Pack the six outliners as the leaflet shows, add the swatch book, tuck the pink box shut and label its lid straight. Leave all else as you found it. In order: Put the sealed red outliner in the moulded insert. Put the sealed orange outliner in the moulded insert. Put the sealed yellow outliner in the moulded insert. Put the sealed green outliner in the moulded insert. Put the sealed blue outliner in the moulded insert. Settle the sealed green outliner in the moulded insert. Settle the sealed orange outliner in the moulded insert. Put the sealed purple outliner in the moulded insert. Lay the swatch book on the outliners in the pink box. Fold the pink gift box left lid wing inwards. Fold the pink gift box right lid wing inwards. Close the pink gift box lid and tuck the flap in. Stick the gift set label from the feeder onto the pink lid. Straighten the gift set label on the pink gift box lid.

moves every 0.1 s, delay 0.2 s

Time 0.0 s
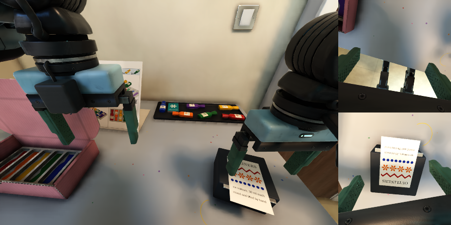C532 R546555287499600501400499499110e619516268 L469541292499600500600501501110e397507273 E499532

hold
R511501505502508499500
R529501512505521499500
R545502518509532499500
R554503522511538499500e530511467
R558503524512541500500e529514465
R559502525513542502500e526518466
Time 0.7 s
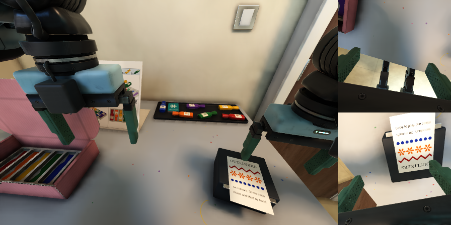C532 R560556293502600510406499533110e626519261 L469541292499600500600501501110e397507273 E499532

R558502525514542504500e523524469
R557502524514540505500
R548502520512533505500
R534501514510524504500
R519501508506514502500
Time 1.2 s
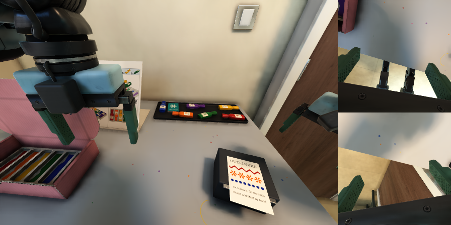C532 R591557305510596528455479587110e639529244 L469541292499600500600501501110e397507273 E499532

hold
R501500501
hold
hold
R499497500 L500497500e501506505
R499490500e499501504 L500490499e504512512
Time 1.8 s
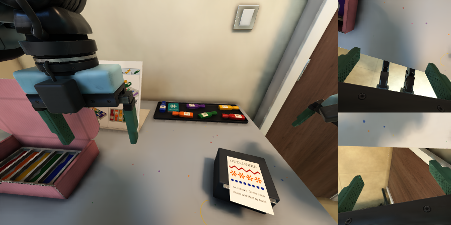C532 R598558308512594533471472592110e641532239 L469541292499600500600501501110e397507273 E499532

R499482500501500500500e499501507 L500483499e508512515
R500477500e498497507 L500477500e511508514
R500475500e497494507 L500475500e509499509
R500477500e497492507 L500477500e505487502
R500478500e497490506 L500478500e502480498
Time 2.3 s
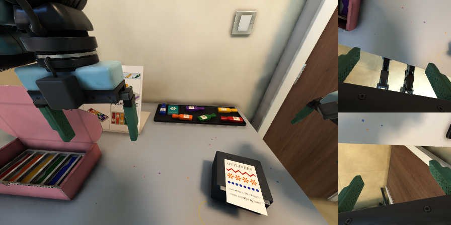C532 R598556310512593534471471591110e640537243 L469539293500600500600500501110e400517280 E499532

R500479500e497490505 L500479500e501479497
R500482501e497491505 L500481501e500480497
R500488501499500501500e497493503 L500487501e499483497
Re497501504 L500495501
hold
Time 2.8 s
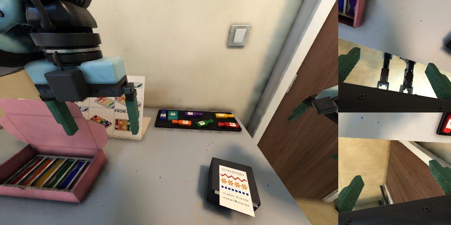C532 R598556313513593534471471591110e639544249 L468539297499600500600501501110e402520283 E499532

hold
hold
hold
hold
B500500505
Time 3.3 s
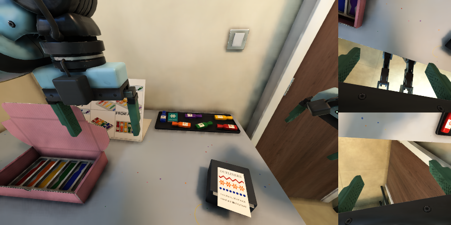C532 R598558314512594533471472592110e638548251 L468541298500600500600500501110e401521283 E499532

B499501515
B499502526
B499502536
B498503546
B498503554
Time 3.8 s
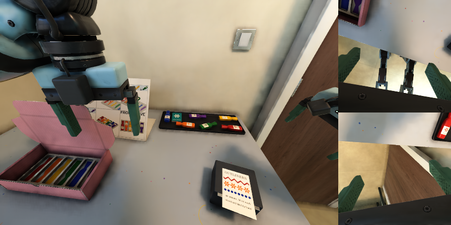C532 R598558314512594533471472591110e638548251 L468541298499600500600501501110e401521283 E499532

B497504562
B497504568
B497504573
B497504576
R500500500 B497505579
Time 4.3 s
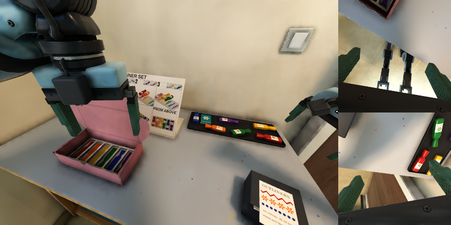C532 R598558314512594533471472592110e638548251 L468541298499600500600500501110e401521283 E499532

B496505580
B496505579
B497504577
B497504573
B497504568
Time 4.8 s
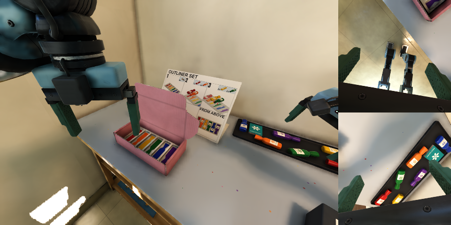C532 R598558314512594533471472592110e638548251 L468541298500600500600500501110e401521283 E499532

B497504561
B498503554
B498502545
B499502536
B499502526
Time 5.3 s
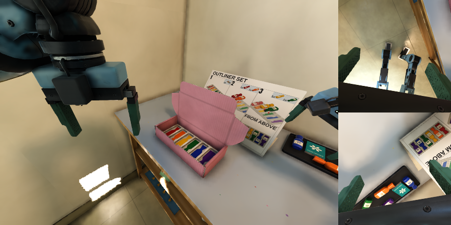C532 R598558314512594533471472592110e638548251 L468541298500600500600500501110e401521283 E499532

B500501515
hold
hold
hold
hold
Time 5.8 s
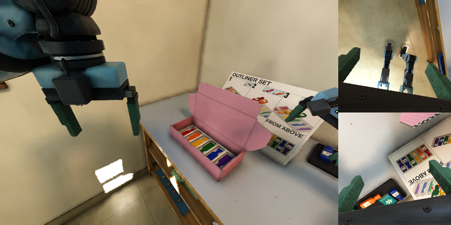C532 R598558314512594533471472592110e638548251 L469541298500600500600500501110e401521283 E499532

hold
hold
hold
E489502
E464505
E430510
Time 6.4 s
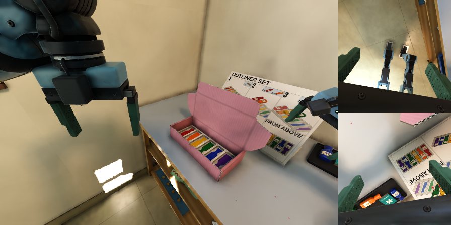C532 R598558314512594533471472591110e638548251 L468541298499600500600501501110e401521283 E499532

E398515
E376519
E369520
E378519
E402515
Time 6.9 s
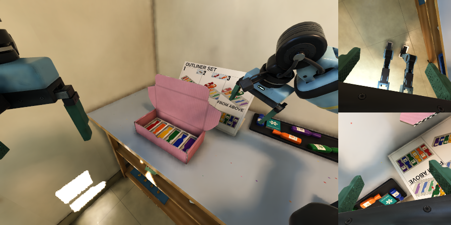C535 R559557345499594535440472574110e620546301 L445540282499600500593501538110e388520244 E477536

E437509
hold
hold
hold
hold
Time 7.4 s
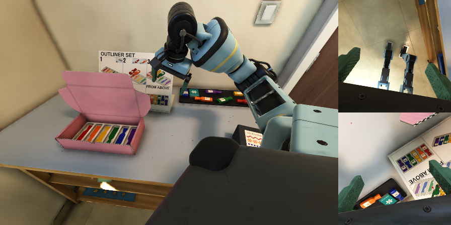C539 R498555360483594530412472537110e571545350 L426538251500600500564501577110e394518190 E449540

hold
hold
R514504505500500500494e521494494 L494506488e497498481
R530508511500501500484e542491487 L488513474e496494462
R545510515498506502500 L484518462e497492443
R552513518495511504491 L480521455e500496436
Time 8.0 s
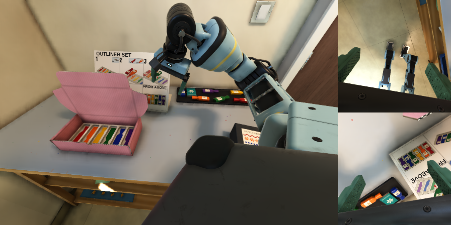C539 R500556361482594530411472536098e573544350 L424540246499600500563501578110e394518185 E448540

R556515520493515506500 L478523452e500511438
R556515521493517507490 L477523452e501523443
R556514521492519506500 L477524452e505526446
R556514521491520506491 L478523452e511523446
R556514521491520506500 L479523454
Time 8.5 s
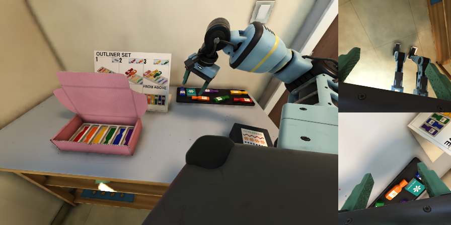C539 R528564372480595525426469560075e604537333 L413552222500600500563500578110e393521154 E448540

R556515520491521506490 L481521458
R556515520491521505500e516497478 L485516468
R556515521491521504490 L489510479
R556515521491521504500 L495505490
R556515521490521504496
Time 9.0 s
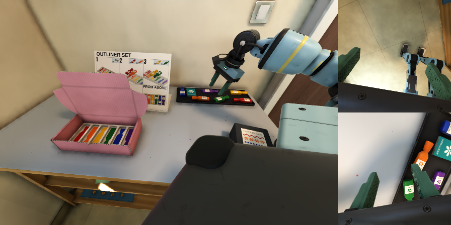C539 R559572383477596516458475587049e619532317 L403563200500600500563500578110e401533128 E448540

R555515520490520504500
R555515520491520503500e498504504
R556515521491519502500e494507510
R555515521492517502500e490506516
R551514519494513501500e487505520
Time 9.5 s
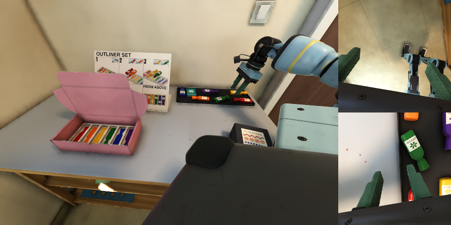C539 R589580394474596508497491599041e620532314 L402563199500600500563500578110e403534126 E448540

R547513517495510500500e484509521
R536510514
R525507511
R514504506500500499500
hold
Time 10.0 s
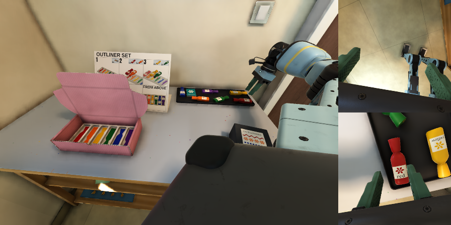C539 R614587403472596504515500599041e613537325 L402564199500600500563500578110e402534126 E448540

hold
hold
R500512500500502500500
R500523499500503500500
R499526499500503500500
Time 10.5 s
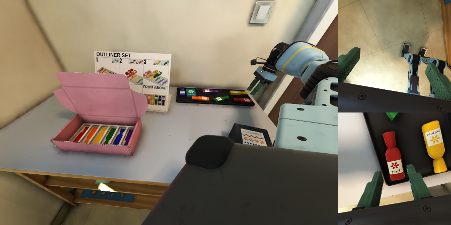C539 R616588404473596504516500599041e611538328 L402564199500600500563500578110e403534126 E448540

R498524500
R498519500501501500500
R498514500
R500508500
hold
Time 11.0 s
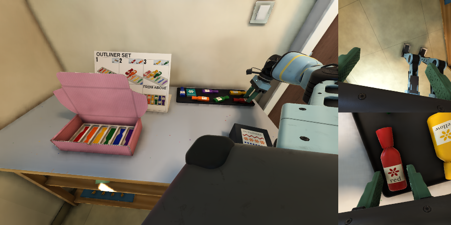C539 R615601403473596506520500598041e612539326 L402564199500600500563500578110e403534126 E448540

R500500500
hold
R500499499500500500486
hold
R500500500
hold
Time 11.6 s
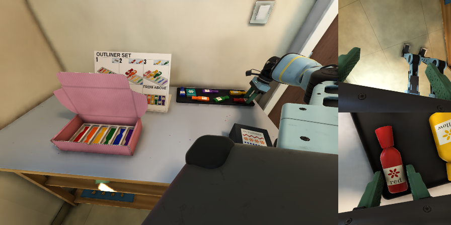C539 R615602403473596506520500598033e612539326 L402564199500600500563500578110e403534126 E448540

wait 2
R502487500
R501474498
R491469489
R479471480e520488475
R469476474e521490470
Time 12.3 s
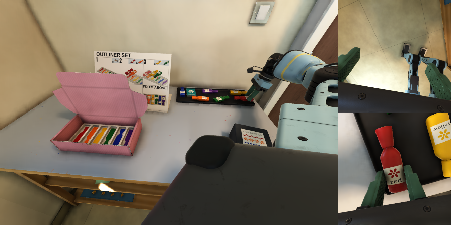C539 R615596403473596506520500598032e613538325 L402564199500600500563500578110e403534126 E448540

R462481470e519490470
R457485467e516489471
R453487464e513490474
R449488461e510491477
R448488461e507492482
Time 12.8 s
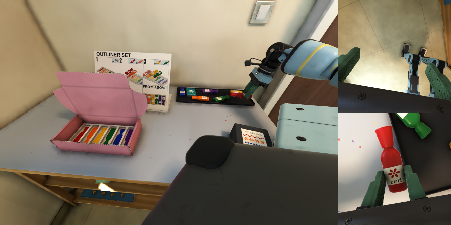C539 R598584389474596506520499598032e623531310 L402563199500600500563500578110e402534126 E448540

R448490461e505494486
R447491462499501501500e502494492
R446492463499502501500e500494498
R445493464499502501500e497496505
R444493465499502501500e494496512
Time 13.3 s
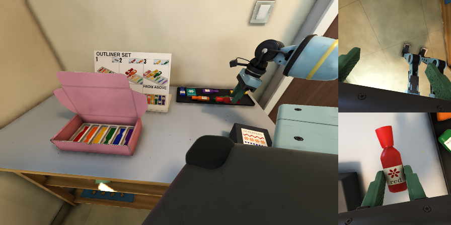C539 R571578368474596506520499598032e626526301 L402563199500600500563500578110e402534126 E448540

R444494466499503500500e490499521
R443494468499505500500e485503531
R441495470499505500500
R441496471499506500500
R440498473499507500500
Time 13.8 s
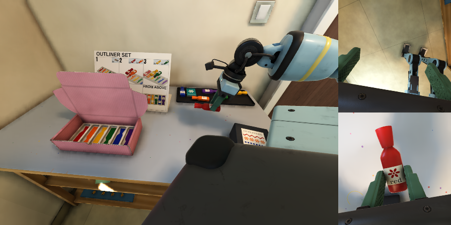C539 R541574350475597507526500596032e622525310 L402563199500600500563500578110e403534126 E448540

R443499476499508500500
R449499480499508500500
R453499483499508500500
R449500484499510499500e424533538
R441501483499512499500e415517529
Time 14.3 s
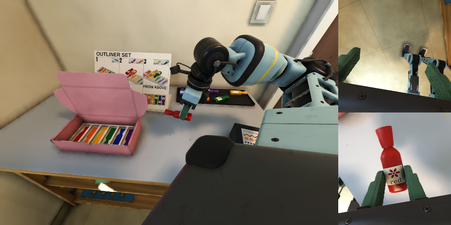C539 R511573336477597509538501592032e597540339 L402563199500600500563500578110e403534126 E448540

R436501484500514499500e414506520
R436503485500515499500e423494511
R437505488500517499500e430482503
R436505492500519499500e434480497
R436507496500520499500e437484491
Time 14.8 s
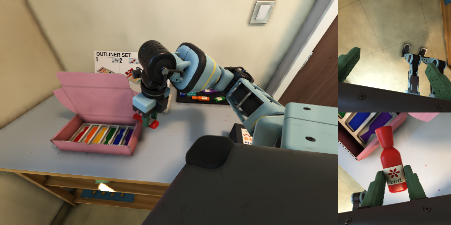C539 R480573328482598512559501581032e554548353 L402563199500600499563500578110e403534126 E448540

R435509498501522500500e438490485
R436509501501524500500
R437510504501525500500
R439510506502525501500
R442511507503524502500
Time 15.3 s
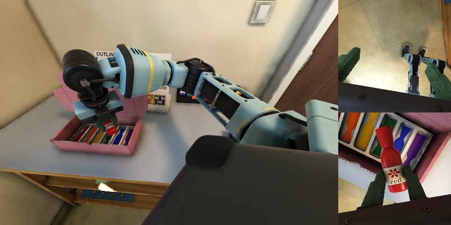C539 R445577327491598518586499552032e518541347 L402563199500600500563500578110e403534126 E448540

R449510507503522502500
R458508506502518502500
R463507506502515502500
R466507506502514501500 L500500500
R471507504502512501500
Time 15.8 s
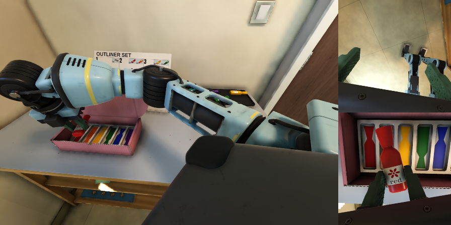C539 R416581330499597524599498512032e491540328 L402563199500600500563500578110e403534126 E448540

R476506504502510501500
R486504504502506501500
R496502502501502501500
hold
hold
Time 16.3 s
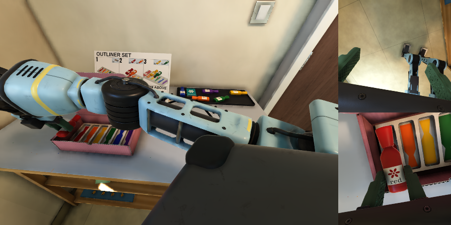C539 R402583331503596528600499492032e476539307 L402564199500600500563500578110e403534126 E448540

hold
hold
R500511504
R500522508
R500525509
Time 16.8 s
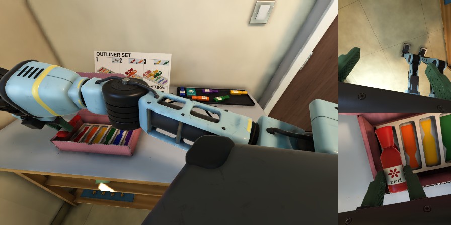C539 R402584332503596528600500491032e477539308 L402564199500600500563500578110e403534126 E448540

R500522507
R500517505
R501513503
R500507501
hold
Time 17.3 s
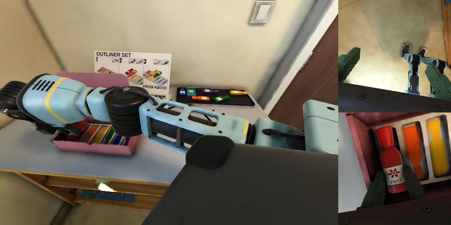C539 R402595336503596528600500491032e476545308 L402563199500600500563500578110e403534126 E448540

R500500500
hold
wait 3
R500501500
R500502500
R500503500
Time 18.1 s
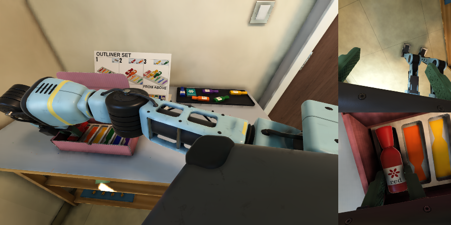C539 R402597336503596528600500491032e477546308 L402563199500600500563500578110e403534126 E448540

R500503500
R500503500
R500503500
R500502500
R500502500
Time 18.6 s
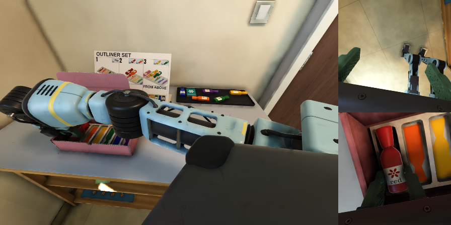C539 R402598336503596528600500491032e476546308 L402563199500600500563500578110e403534126 E448540

R500502500
R500503500
R500503500
R500500500
hold
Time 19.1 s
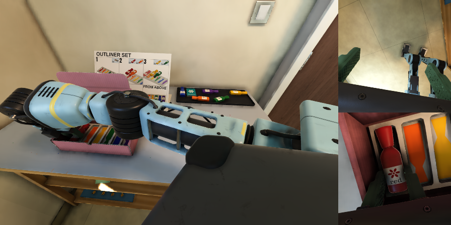C539 R402600336502596528600500491032e476547308 L402563199500600500563500578110e402534126 E448540

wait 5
R499499499
R499499498
hold
R500499500500500500510
R501499500500500500506
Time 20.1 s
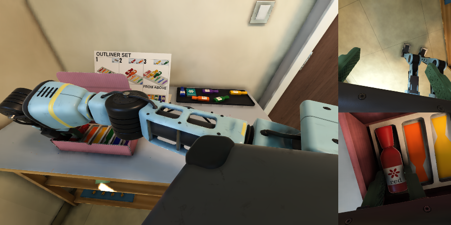C539 R402599336503596528600500491032e476547308 L402563199500600500563500578110e403534126 E448540

R501500500
hold
hold
hold
hold
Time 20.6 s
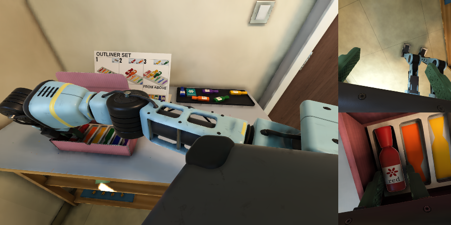C539 R402599336503596528600500491038e477547308 L402563199500600500563500578110e403534126 E448540

hold
R500487498
R501473496
R502466495
R502468494
R505473489501500502500
R509479484502500505500
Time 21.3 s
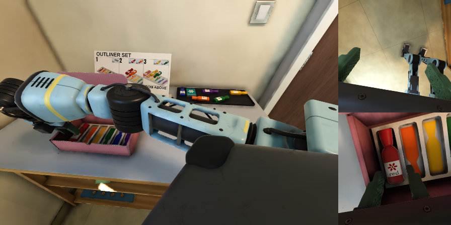C539 R402590334502596528600500492038e477542310 L402563199500600500563500578110e403534126 E448540

R512482482502500505500
R513482481503499505500
R518485479503497506500
R525489478503496506500
R532491482504494505500
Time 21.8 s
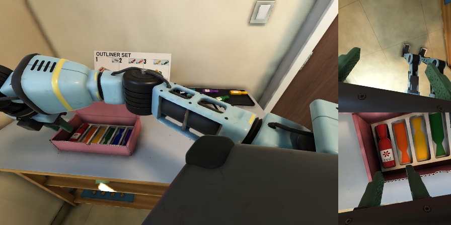C539 R407578326495595532599508493038e485538321 L402563199500600500563500578110e403534126 E448540

R543493493504489503500e537490533
R553495505503485500500e547488537
R558497514502482497500e555494537
R560498519502480495500
R559498523503480494500
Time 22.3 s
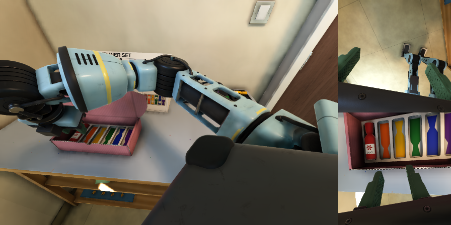C539 R427573320482591537598516510038e503535338 L402564199500600500563500578110e403534126 E448540

R559499526503480494500
R558499527503480494500
R558500529503480493500
R557500530503480493500
R556500530502480493503e573502498
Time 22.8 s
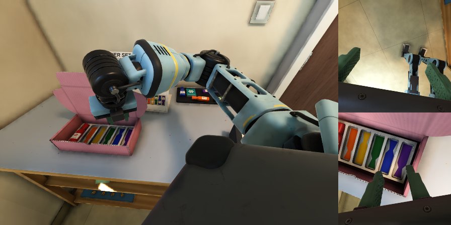C539 R459572332476591535589505546038e537536352 L402564199500600500563500578110e403534126 E448540

R556500530502481493500
R556501531502481493500
R555502532502481493500
R554502534502481493500
R553503535501482492500
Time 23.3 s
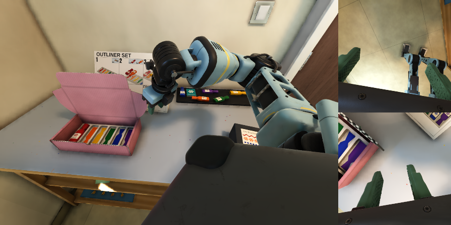C539 R490573348476592530566493575041e576539349 L402564199500600500563500578110e403534126 E448540

R552504536500483491500
R550505538499484490500
R549506539497485489500
R547508541496487488500e508503494
R543510545494490487500e498503502
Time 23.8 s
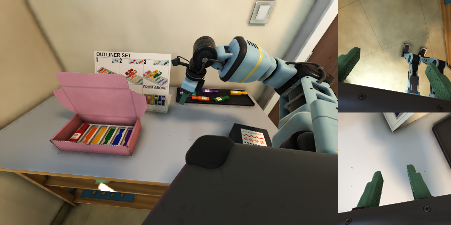C539 R519574367481595523536485592041e601541336 L402564199500600500563500578110e403534126 E448540

R537514548492494484500
R531516551491497481500
R525517548490499481500
R521516544491500482500e457499525
R516513537493501484500e459498520
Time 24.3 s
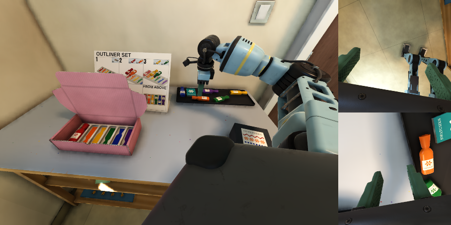C539 R541580391503600508518491598041e597541339 L402563199500600500563500578110e402534126 E448540

R512509528495501488500
R507506517498500492500
R502502507
hold
hold
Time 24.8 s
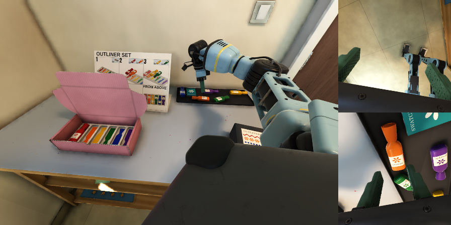C539 R550587409526596495517501598041e578542348 L402563199500600500563500578110e403534126 E448540

hold
hold
R505511500500499500505
R510522499500497500507
R511526498500497500500
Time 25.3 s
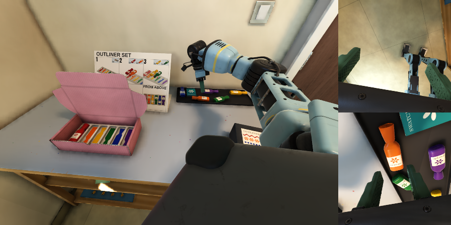C539 R550587409528596495517500599041e577542349 L402563199500600500563500578110e403534126 E448540

R509524498500498500500
R505520499500498500500
R503515499
R502508500
R501502500
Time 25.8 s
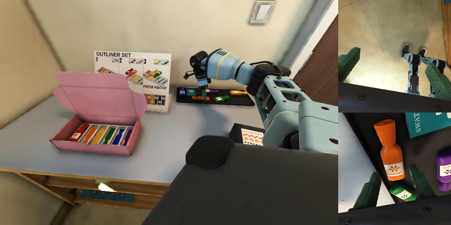C539 R554599408528596497513500599048e582544347 L402563199500600500563500578110e403534126 E448540

hold
R500500500500500500479
hold
hold
hold
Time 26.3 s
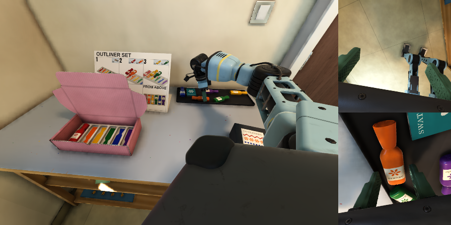C539 R555601408528596497513500599047e582545347 L402563199500600500563500578110e403534126 E448540

hold
hold
R498487500
R494474499500500501500
R486469492500497504500
R478472482501494507500
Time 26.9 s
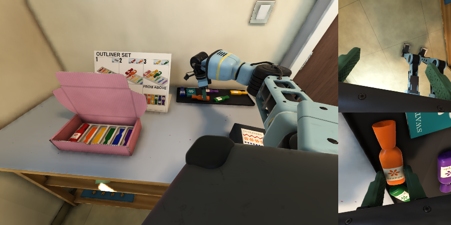C539 R554597408528596497513500599032e582544347 L402563199500600500563500578110e403534126 E448540

R469479470503490510500
R462486461504488513500
R458493457504486515500
R457496456505485515500
R458497455506485514500
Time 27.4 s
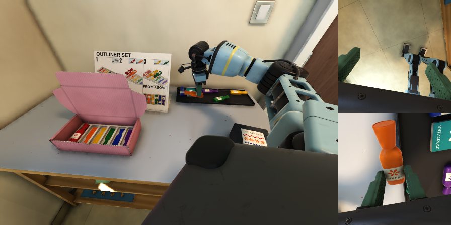C539 R538585394511599506496494600032e589542344 L402563199500600500563500578110e403534126 E448540

R458497455506484513500
R458495455506482511500
R459493455507481509500
R459491454508480507500
R460489454508479504500
